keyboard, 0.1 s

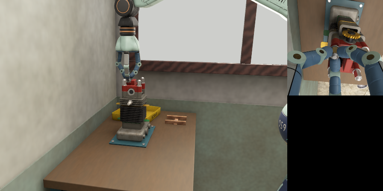R -59 172 996, 1 100 1, 83 0 -56, 8, tips 0 -13 146, 11 6 146, -10 6 146. Base. Camera 411, 0 25 97, 100 -1 0

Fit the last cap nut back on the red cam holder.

> f1 x8 thumb 0 -2 1 index 2 2 2 middle -2 1 1
